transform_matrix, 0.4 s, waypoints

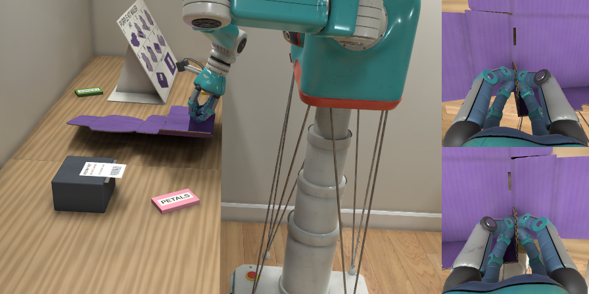R 387 -64 852, 33 18 -93, -64 -68 -36, 1, tips 0 -7 122, 7 0 122, 0 7 121, -8 0 123. L 376 139 913, 33 18 -93, 70 -71 12, 1, tips 0 7 122, 8 0 122, 0 -7 122, -8 0 122. Base. Camera 282 1343 1433, 2 -89 -45, -100 -5 6
right matrix: 0.696 -0.637 0.331 0.387 -0.709 -0.682 0.177 -0.064 0.113 -0.358 -0.927 0.852; gripper: 0.001; thumb: 0.000 -0.007 0.122; index: 0.007 0.000 0.122; middle: 0.000 0.007 0.121; ring: -0.008 0.000 0.123
left matrix: 0.633 0.698 0.335 0.376 0.685 -0.706 0.179 0.139 0.361 0.116 -0.925 0.913; gripper: 0.001; thumb: 0.000 0.007 0.122; index: 0.008 0.000 0.122; middle: 0.000 -0.007 0.122; ring: -0.008 0.000 0.122
base: 0.000 0.000 0.000

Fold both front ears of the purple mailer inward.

right matrix: 0.696 -0.643 0.320 0.386 -0.717 -0.592 0.368 -0.080 -0.047 -0.485 -0.873 0.840; gripper: 0.000; thumb: 0.000 0.013 0.109; index: -0.024 0.002 0.094; middle: 0.000 -0.020 0.097; ring: 0.020 0.003 0.102
left matrix: 0.637 0.700 0.324 0.377 0.596 -0.713 0.369 0.082 0.489 -0.042 -0.871 0.978; gripper: 0.000; thumb: -0.002 -0.013 0.108; index: -0.015 0.000 0.105; middle: -0.004 0.021 0.099; ring: 0.024 0.001 0.094
